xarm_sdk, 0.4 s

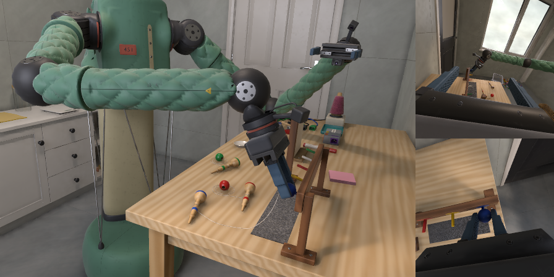R 1015 84 893, 37 29 -88, 61 -79 0, 28. L 732 461 1152, 48 -87 -7, -88 -48 3, 110. Camera 1433 -312 1159, -85 43 -29, 44 90 5
right.set_servo_cartesian([1014.5, 83.6, 893.4, -179.8, -28.3, 37.4])
right.set_gripper_position(216)
left.set_servo_cartesian([732.2, 461.0, 1152.0, 159.6, -85.7, -40.7])
left.set_gripper_position(850)

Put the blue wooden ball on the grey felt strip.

right.set_servo_cartesian([999.2, 71.2, 899.2, -179.8, -28.3, 37.4])
right.set_gripper_position(0)
left.set_servo_cartesian([732.1, 460.9, 1152.0, 160.5, -85.7, -41.6])
